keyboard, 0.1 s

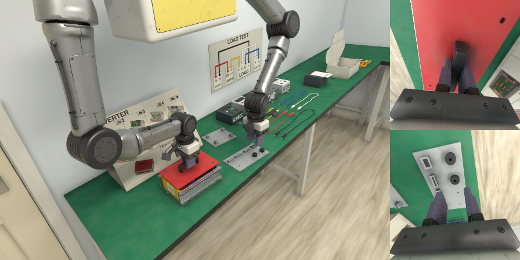R 195 603 877, 0 100 0, 60 0 -80, 34. L -83 591 747, 0 100 1, -64 0 77, 16. Base. Camera 694, -5 52 86, 100 10 0

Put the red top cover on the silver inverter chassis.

R> f6 L> x16
